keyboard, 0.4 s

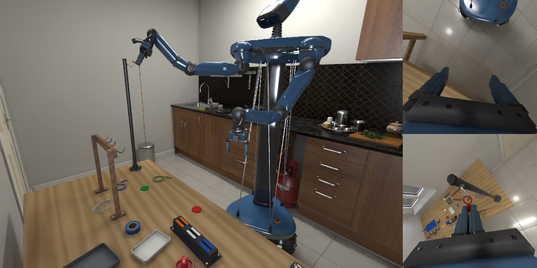R -392 -68 1343, -34 79 -51, -29 42 86, 7. L 201 431 1087, 0 100 0, 91 0 -42, 94. Base. Camera 633, 0 28 96, 100 0 0

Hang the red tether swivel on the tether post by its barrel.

R> f12 s7 k1 j2 x7
